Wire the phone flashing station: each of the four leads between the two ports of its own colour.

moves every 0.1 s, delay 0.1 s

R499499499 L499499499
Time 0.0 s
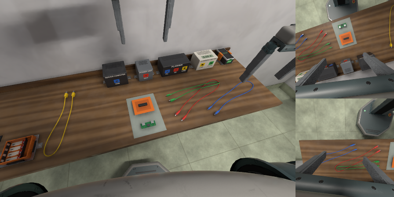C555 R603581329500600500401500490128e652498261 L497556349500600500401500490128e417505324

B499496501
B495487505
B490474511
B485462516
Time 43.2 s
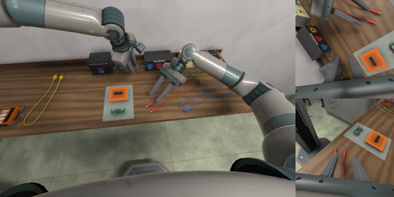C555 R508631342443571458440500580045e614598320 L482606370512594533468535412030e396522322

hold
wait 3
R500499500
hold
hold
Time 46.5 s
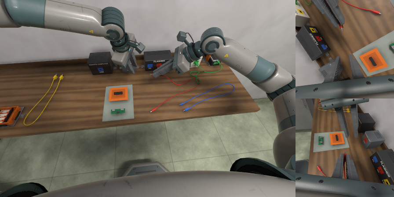C555 R508604360432571519526500596010e628585317 L482606370512594533468535412030e395522322

R508495528500541500500
R508498528500541500500
R508502529501541500500
R509507531501541500500
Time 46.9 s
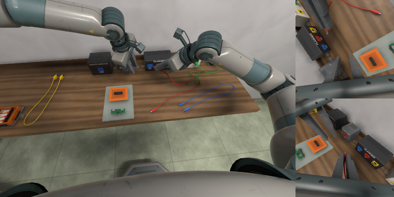C555 R512603370448571548568500573010e624587319 L482606370512594533468535412030e395522322

R510514534500540500500
R511529538500537500500
R512543541500532500500e467527505
R512551539500524500500e477527498
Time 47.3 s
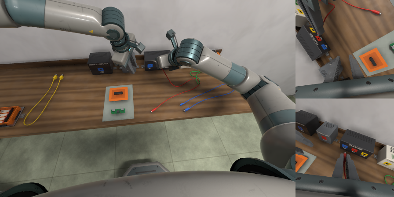C555 R515609383475571566593501536010e610594325 L482606370512594533468535412030e396522322

R511549534501518499500e484524495
R509542526501512499500
R506532519500509499500
R504520511
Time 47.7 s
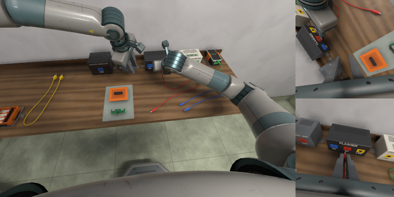C555 R519625394490571570599500515010e604602324 L482606370512594533468535412030e396522322

hold
hold
hold
hold
R500499502498500500500
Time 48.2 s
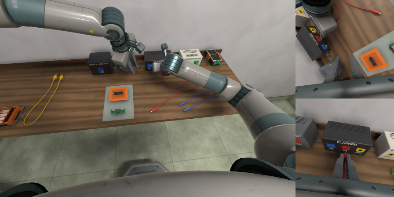C555 R519629397492571570599500512010e602604324 L482606370512594533468535412030e396522322

R500499506497501500500
R499499508497501500500
R499499507
R499499506
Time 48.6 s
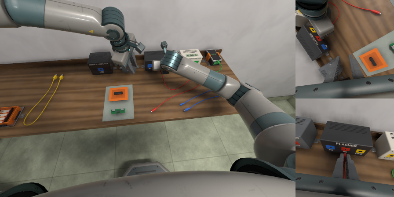C555 R519629399493573568599500511010e601603325 L482606370512594533468535412030e396522322

R499498504
R499498504
R499499504
R499499505 L500499499
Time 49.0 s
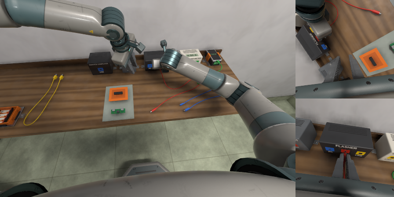C555 R519629401493573568599500511010e600603325 L482606370512594533468535412030e396522322

R499499505
R499499506
R499499508
R499499510
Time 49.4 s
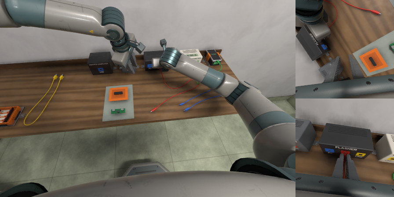C555 R519629402493574567599500511010e599602326 L482606370512594533468535412030e396522323

R499499511
R499499513
R499499514
R499499511
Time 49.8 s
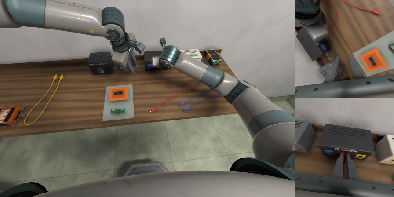C555 R518629404493575566599500511010e598602328 L482606371512594533468535412030e396522323

R499499510
R500499504
R501499499
R501499497
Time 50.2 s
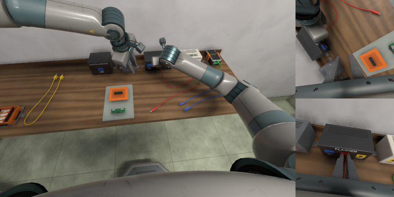C555 R518629404493575566599500511010e598602328 L482606371512594533468535412030e396522323

hold
hold
hold
hold
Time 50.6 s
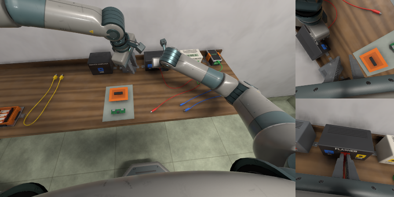C555 R519629403493573568599500511010e599602326 L482606370512594533468535412030e396522322

hold
R500498498500500500513
hold
hold
hold
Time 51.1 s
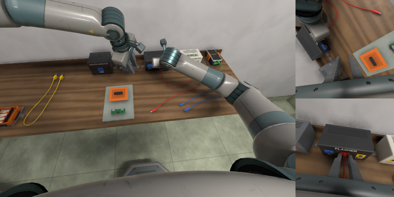C555 R519629403492573568599500511023e600602326 L482606370512594533468535412030e396522322

R500496497 L497499499498497499495
R500491493 L491499498495490498500
R501484487 L484498497490482495500
R501477482500499500500 L478497496486475492500
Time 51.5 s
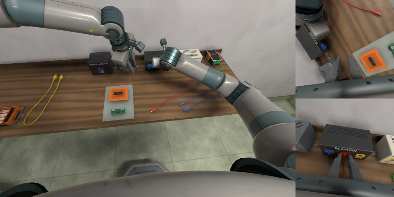C555 R519628402492573568599500511023e600602326 L481606370512594531471533410025e395522322

R500471476498494499523 L475496496484470489500e477507490
R498466470495486499500 L473496496485468487500e474509488
R496467465492477498500 L473496496486467485500e470511485
R494472461489470496500 L474497496488467484500
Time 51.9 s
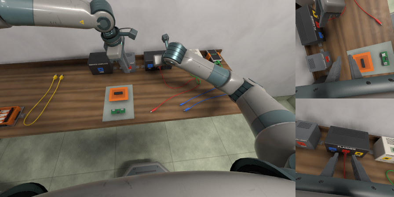C555 R519619395488575566598500517046e603598327 L473606369515597519506518402025e388524319

R493479460488465495500 L475496496490466483500
R492486460488463494500 L475496496492466482500
R492491461489463493500 L474497496494466481500
R493494461490463492500 L475497495495466481500
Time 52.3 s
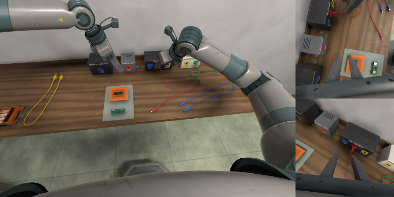C555 R517612382471583548585499553046e611589327 L465604368528595515546501411025e375528311

R492496461490463491500 L475497496497466481500e460513464
R493497461491463490500 L476496496499466481500
R493498462493464489500 L476497496501466481500
R493499462494464488500 L477497496503466482500
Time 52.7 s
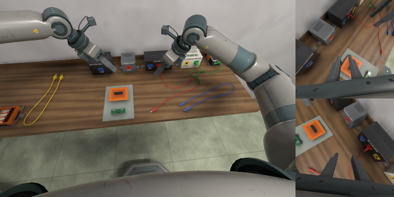C555 R514610369465591523554499584046e612583329 L456604367541588526576483437025e361533299

R493500462496464487500 L477497496505466483500
R493501462497464487500e478485516 L478497496506465483500
R493503461498463487500e480476517 L478497496507465484500
R493506460499464487500e478474517 L478497496508465485500
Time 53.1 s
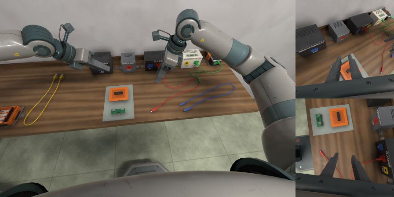C555 R512610356473596505514499599046e607578334 L448603366543577547590468471025e350539285

R494510459501464487500e479471516 L480496497509467486500
R494517458503464487500e476482514 L483495498509471488500
R494525459503467489500e474495511 L488496498507479491500
R494535462503472491500e476501509 L494497499504488495500
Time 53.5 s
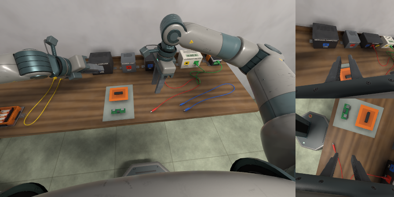C555 R509614343488599497470499595046e599569340 L440603365532565569589454503025e346549278

R495538468503479493500e481501507
R496535474503484495500
R498526481502489497500
hold
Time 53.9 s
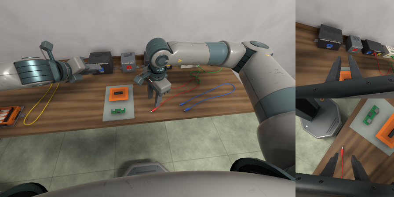C555 R507626331499600500444500583046e592569342 L439602365527561574586450510025e345551277

R500505495
hold
hold
hold
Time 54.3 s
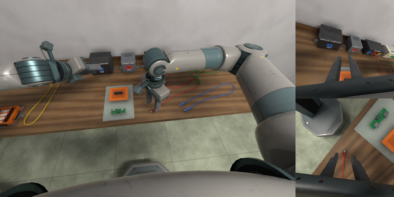C555 R507630329500600500440500580046e590571343 L439602365527561574586450510025e345551277

hold
hold
R502500500 L503499499
hold
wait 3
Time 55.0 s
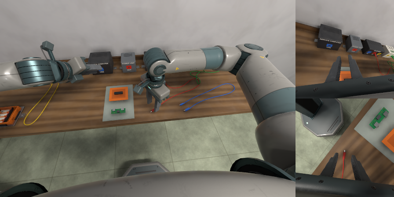C555 R507630329500600500440500580046e590571342 L439602365527561574586450510025e345551278

R499507497500500500478
R497514495
R497521495
R497523495
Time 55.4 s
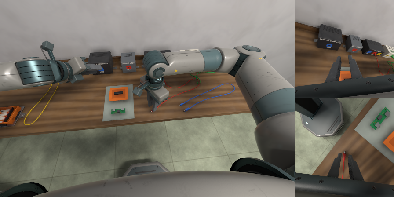C555 R506633328500600500440500580024e590572342 L439602365527561574586450510025e345551278

R499521497
R499516498
R500510499
R501505499500500501477
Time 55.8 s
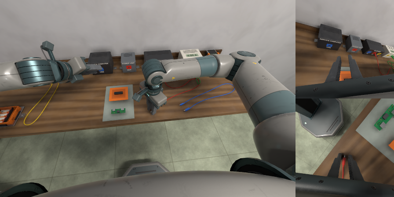C555 R506640327500600500440500580024e589578341 L439602365527561574586450510025e346551278

R501502499
hold
hold
R501499499
R501493499
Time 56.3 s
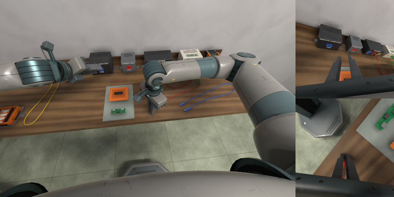C555 R506641327500600500440500580010e590578341 L439602365527561574586450510025e346551278

R500484500
R498470504498505498500
R495459509495510497500
R490450517491519495500e481466512
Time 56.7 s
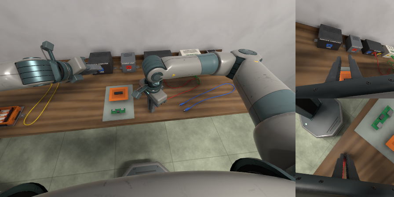C555 R505635328501600499442501582010e589576342 L439602365527561574586450510025e345551278

R486448523488527494500e480454513
R483456528485532494500e480459511
R481467530484534495500e480472508
R482480531483535497500
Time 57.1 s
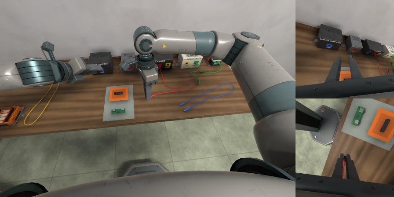C555 R500619336505598483471518594010e582562346 L439602365527561574586450510025e346552278

R482487531483535499500
R483493531484535500500
R482497530484534502500
R482500530484534504500
